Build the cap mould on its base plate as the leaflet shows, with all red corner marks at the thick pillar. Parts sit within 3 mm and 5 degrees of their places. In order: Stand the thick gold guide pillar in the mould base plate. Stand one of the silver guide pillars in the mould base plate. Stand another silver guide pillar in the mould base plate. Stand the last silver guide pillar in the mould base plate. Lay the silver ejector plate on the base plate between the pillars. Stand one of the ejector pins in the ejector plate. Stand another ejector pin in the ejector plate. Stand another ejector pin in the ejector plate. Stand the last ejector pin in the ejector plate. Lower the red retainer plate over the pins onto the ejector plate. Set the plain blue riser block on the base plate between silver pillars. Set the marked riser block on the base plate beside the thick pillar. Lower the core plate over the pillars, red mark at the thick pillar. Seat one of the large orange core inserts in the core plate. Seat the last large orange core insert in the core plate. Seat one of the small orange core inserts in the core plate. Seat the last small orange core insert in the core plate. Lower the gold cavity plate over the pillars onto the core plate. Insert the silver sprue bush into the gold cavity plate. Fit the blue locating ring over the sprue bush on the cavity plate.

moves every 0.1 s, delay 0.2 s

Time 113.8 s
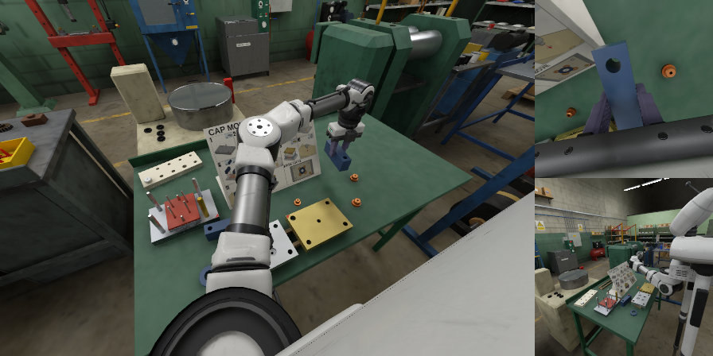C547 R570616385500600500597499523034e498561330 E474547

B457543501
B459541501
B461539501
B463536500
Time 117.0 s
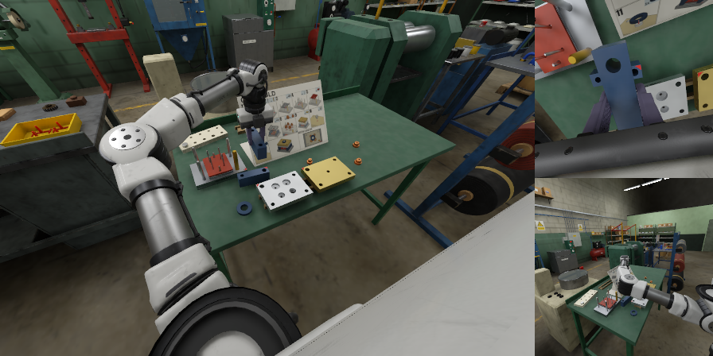C547 R488604390500600501594499534034e442555312 E474547

R445492500500498500500e483499485
R446492500500497501500e486498486
R446492500500497501500e488499488
R446493501500498500500e490500490
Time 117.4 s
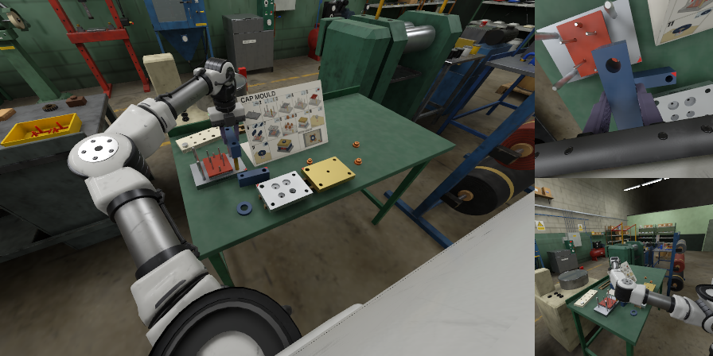C547 R465603391500600501593500537034e434555306 E474547

R446494501500498500500e492501492
R450498500500497500500e494502494
R457502500e496503497
R469506500e497505498
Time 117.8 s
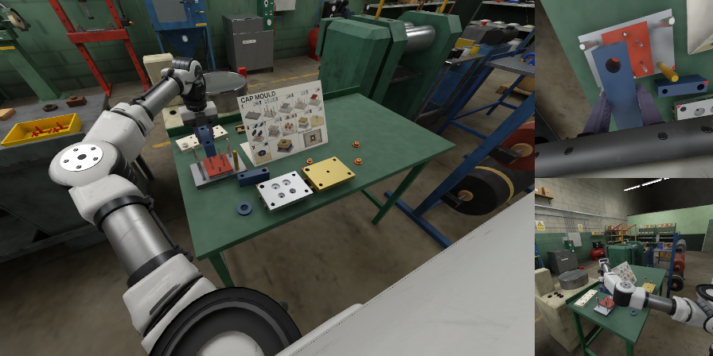C547 R443604392500600501591499540034e430557302 E474547

R482508500500499501500e498506499
R494504500e499504498
Re501499500
hold
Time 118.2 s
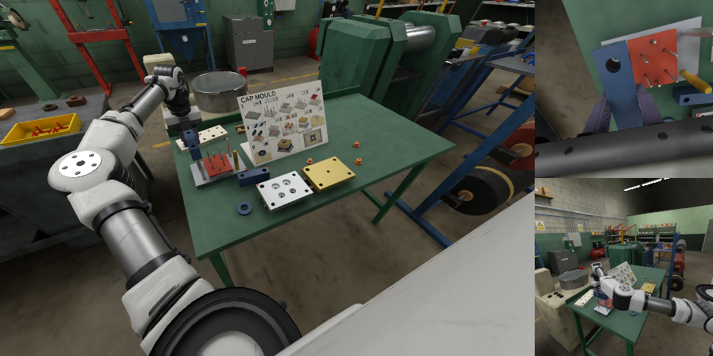C547 R434609392500600501591500542034e429560302 E474547

hold
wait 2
R501493498
hold
hold
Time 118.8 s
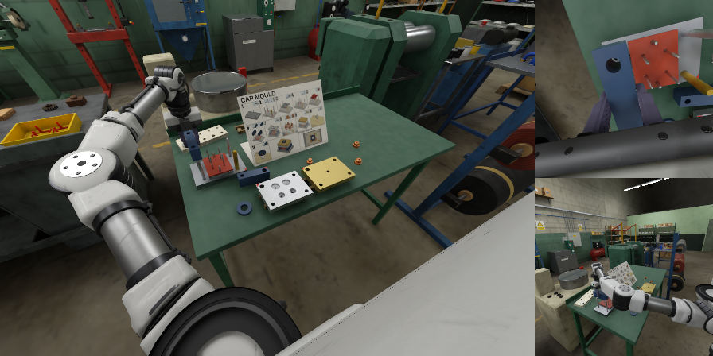C547 R434608392500600500591500542034e429559302 E474547

hold
R501500498501500500500
R501506497
R501508497
R500506498
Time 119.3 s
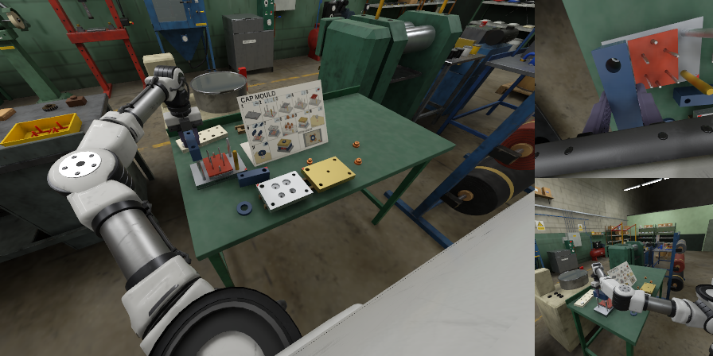C547 R434611392500600501591500542034e428560301 E474547

R501505499e499503499
R501505499e499502498
R501501499e500499499
Re500500499
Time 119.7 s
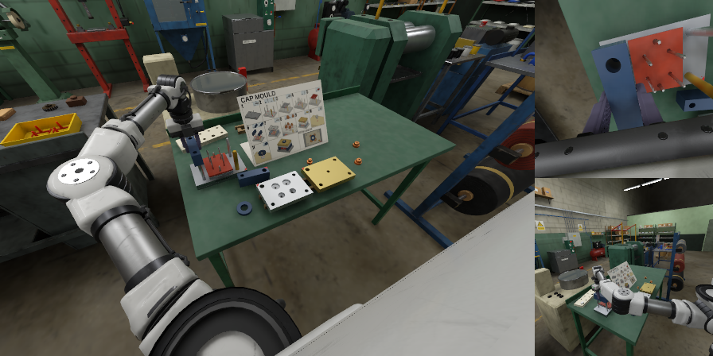C547 R434615391500600501591500542034e427563301 E474547

R500493499e500499499
Re500499499
R500494499e501497500
Re501496499
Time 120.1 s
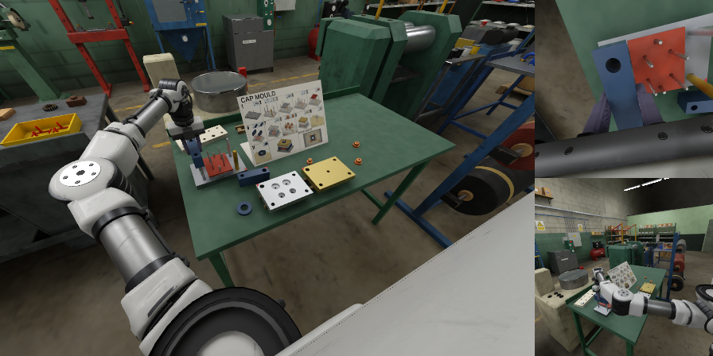C547 R434617391500600501591500542034e427563300 E474547

hold
hold
R501503499
R500512499
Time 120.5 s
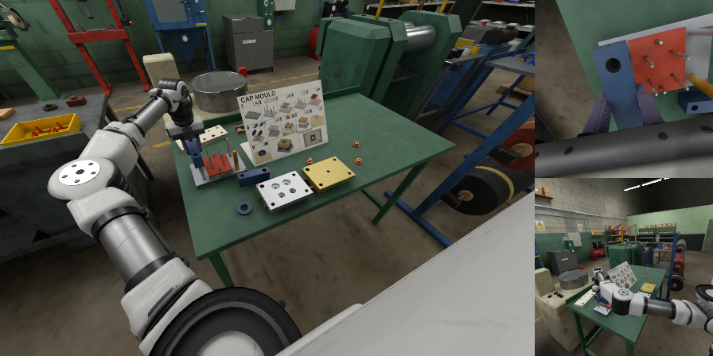C547 R434616391500600501591500542034e427563300 E474547

R500518499
R500517499e498509498
R501516499e499508500
R500516499e499508499
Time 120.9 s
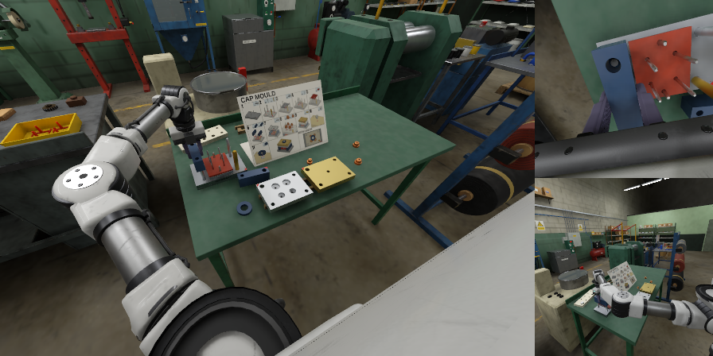C547 R434624391500600501591500542034e426567300 E474547

R501516499e499510499
R501516499e500508501
R500511499e500505500
R500506499e500502500
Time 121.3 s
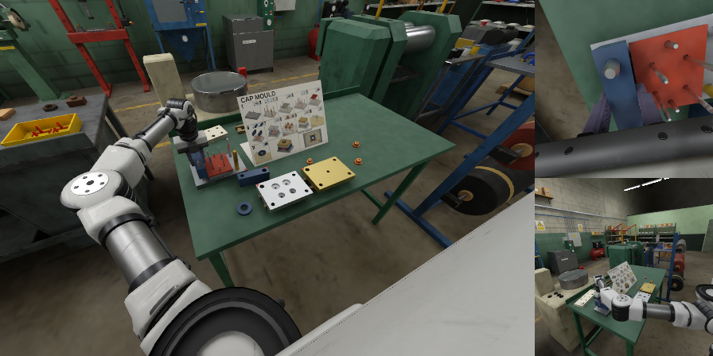C547 R434633391500600501591500542034e426572300 E474547

R501499500
hold
hold
R500501499501500500512
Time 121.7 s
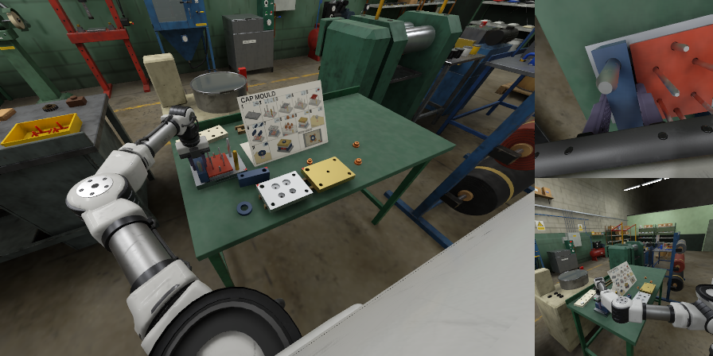C547 R434637392500600501591499542034e426573301 E474547

hold
hold
hold
hold
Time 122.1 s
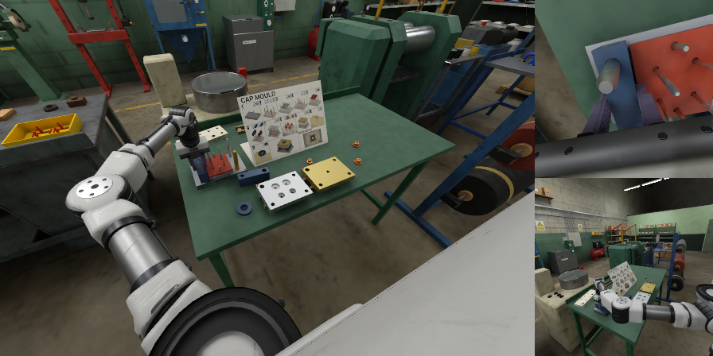C547 R434637392500600502591499542046e425573301 E474547

R500501500
hold
hold
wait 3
R499501501
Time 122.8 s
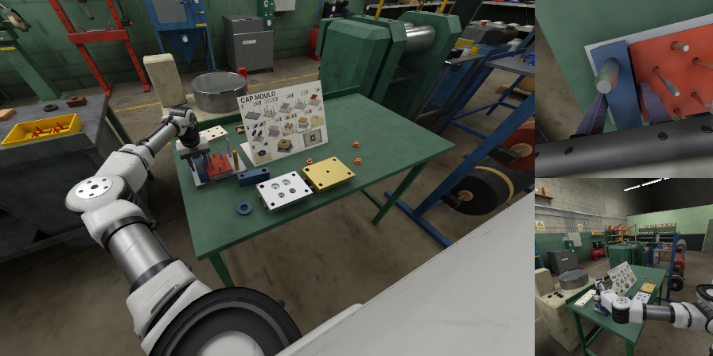C547 R434637392500600502591499542046e425573301 E474547

hold
hold
hold
R501487500
R501472500500500500514
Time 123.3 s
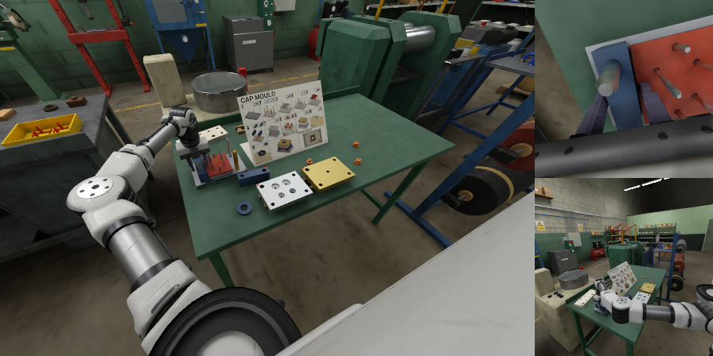C547 R434638392500600502591499542046e426574301 E474547

R503458499500497500500e502476501
R507454499499492500500
R512454499500487500500
R516460498500484499500
